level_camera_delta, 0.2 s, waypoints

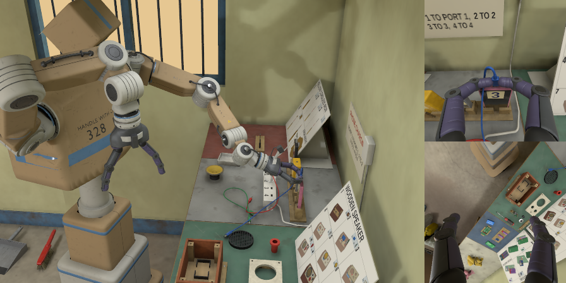R -199 602 928, 0 100 0, 87 0 49, 126, tips 0 -74 146, 0 74 147. L 320 887 1357, 93 37 -9, -9 -1 -100, 7, tips 0 13 130, 0 -11 130. Base. Camera 1854, 0 48 88, 100 1 0

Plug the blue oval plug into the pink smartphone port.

R501500500500500500500i500500500 L499508500501500501493t500485492i500523485 B500500500
